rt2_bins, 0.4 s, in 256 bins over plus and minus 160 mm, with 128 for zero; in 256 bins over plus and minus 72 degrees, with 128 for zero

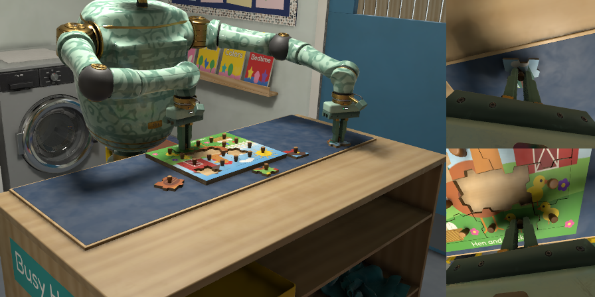R 378 -57 40, -1 0 -100, 3 -100 0, 11. L 630 391 32, 0 0 -100, -44 -90 0, 12. Base. Camera 1514 -1016 560, -67 66 -34, 70 72 3

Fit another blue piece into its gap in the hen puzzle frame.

0 128 127 126 128 128 128 255 128 128 128 128 128 128 254 128 128 128
